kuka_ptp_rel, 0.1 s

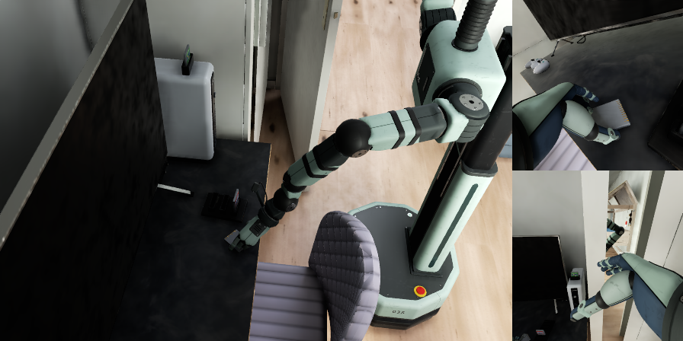R joints 167 44 86 110 76 -14 29, 403 -114 669, 45 66 -60, 88 -44 18, 81, tips 13 -10 103, 18 89 104, 3 90 105, -11 90 102. L joints 96 24 16 75 21 25 43, 614 371 19, 41 -20 -89, -45 -89 0, 42, tips 12 -2 105, 13 -77 106, 5 -36 62, -9 -34 55. Torso joints 723. Camera 518 1191 1234, 4 -67 -74, -99 -10 3

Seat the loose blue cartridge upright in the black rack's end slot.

L: PTP_REL {A1 0.03, A2 0.01, A3 -0.01, A4 0.06, A5 0.00, A6 0.04, A7 0.01}
L: GRIP(45.0)
